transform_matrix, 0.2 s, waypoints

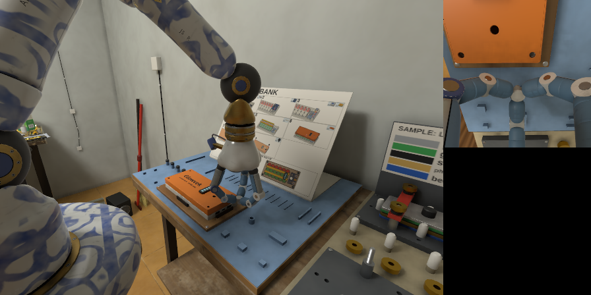R 439 -16 911, 1 0 -100, 94 -34 1, 12, tips 0 -13 132, 13 7 132, -13 7 132. Base. Camera 197 -349 1184, 48 81 -33, 86 -51 -1
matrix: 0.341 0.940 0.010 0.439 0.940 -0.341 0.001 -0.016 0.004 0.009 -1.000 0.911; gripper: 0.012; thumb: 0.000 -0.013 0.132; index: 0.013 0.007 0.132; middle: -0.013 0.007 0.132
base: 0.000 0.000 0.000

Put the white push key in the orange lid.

matrix: 0.341 0.940 0.005 0.416 0.940 -0.341 0.001 0.027 0.003 0.005 -1.000 0.918; gripper: 0.000; thumb: 0.000 -0.011 0.131; index: 0.010 0.005 0.131; middle: -0.010 0.006 0.131
